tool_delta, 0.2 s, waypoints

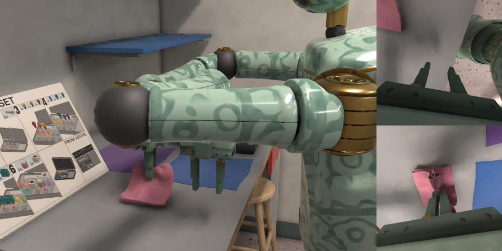R -102 405 987, -2 100 -5, 31 5 95, 5. L 38 368 820, -1 100 0, 95 0 -32, 42. Base. Camera 469, 0 27 96, 100 1 0

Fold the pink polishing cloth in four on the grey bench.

R500506520500500500495 L500500500500500499500 B500500500
